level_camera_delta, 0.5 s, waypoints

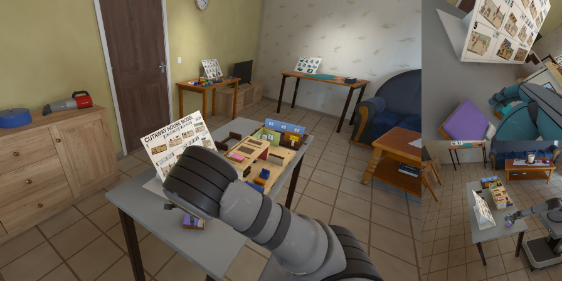R -47 602 572, 0 100 0, 10 0 99, 70, tips 13 -1 105, 20 82 106, 5 80 105. Base. Camera 637, 1 46 89, 100 -2 0

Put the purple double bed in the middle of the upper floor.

R499530500500500500497t500502500i500497499m500499500 B500499500
